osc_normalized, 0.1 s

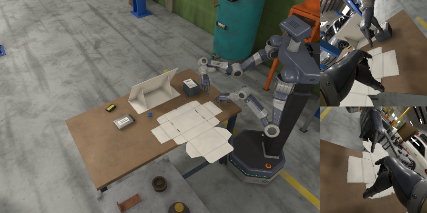R 551 -2 924, -4 17 -99, -23 96 17, 72, tips 15 -12 123, 15 105 124, 6 44 78, -10 40 71, -22 38 64. L 435 127 924, 15 -8 -98, -88 45 -17, 72, tips 15 12 123, 15 -106 124, 6 -44 75, -10 -40 66, -22 -39 59. Base. Camera 633 1498 2186, 14 -71 -69, -99 -16 -4

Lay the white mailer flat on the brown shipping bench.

[-0.002, 0.000, -0.021, 0.000, 0.000, 0.000, -0.44, 0.001, 0.021, 0.003, -0.001, -0.023, 0.002, 0.000, 0.000, 0.000, 0.001, 0.000, -0.014, 0.003, -0.003, -0.006, 0.000, 0.000, -0.020, 0.000, 0.000, 0.000, -0.44, 0.000, -0.021, 0.006, -0.001, 0.022, 0.005, 0.000, 0.000, 0.000, 0.000, 0.000, 0.000, 0.000, 0.000, 0.000, 0.000, 0.000, 0.000]
